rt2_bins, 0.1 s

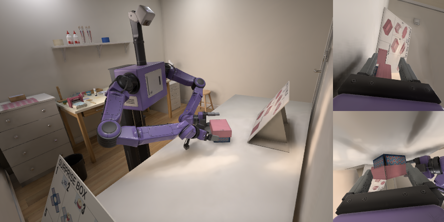R 491 -91 63, 39 78 -50, -89 45 0, 94. L 501 115 68, 94 33 0, 0 2 100, 60. Camera 672 -899 552, -44 82 -37, 90 44 -9

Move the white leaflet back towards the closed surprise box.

0 128 128 128 128 128 128 0 128 130 129 128 128 128 93
